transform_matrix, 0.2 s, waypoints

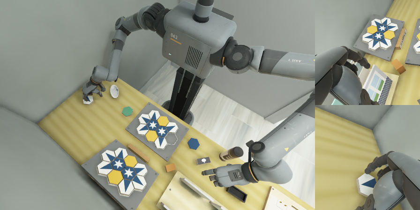R 486 -408 986, -1 0 -100, 79 -61 -1, 52, tips 17 0 124, 28 93 125, 6 44 75, -13 40 67. L 466 399 1168, 3 -5 -100, -77 64 -5, 53, tips 17 0 124, 28 -94 125, 6 -44 75, -13 -40 67. Base. Camera 649 210 1845, -39 -26 -89, -60 80 3
right matrix: 0.610 0.793 -0.008 0.486 0.793 -0.610 0.000 -0.408 -0.005 -0.006 -1.000 0.986; gripper: 0.052; thumb: 0.017 0.000 0.124; index: 0.028 0.093 0.125; middle: 0.006 0.044 0.075; ring: -0.013 0.040 0.067
left matrix: -0.642 -0.766 0.026 0.466 -0.766 0.641 -0.048 0.399 0.020 -0.051 -0.999 1.168; gripper: 0.053; thumb: 0.017 0.000 0.124; index: 0.028 -0.094 0.125; middle: 0.006 -0.044 0.075; ring: -0.013 -0.040 0.067
base: 0.000 0.000 0.000

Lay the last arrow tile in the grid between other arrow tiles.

right matrix: 0.610 0.792 -0.003 0.504 0.792 -0.610 -0.003 -0.450 -0.004 -0.001 -1.000 0.977; thumb: 0.017 0.000 0.123; index: 0.027 0.093 0.125; middle: 0.006 0.044 0.074
left matrix: -0.642 -0.766 0.026 0.466 -0.766 0.641 -0.048 0.400 0.020 -0.050 -0.999 1.168; gripper: 0.052; index: 0.027 -0.094 0.124; middle: 0.006 -0.044 0.074; ring: -0.013 -0.040 0.066
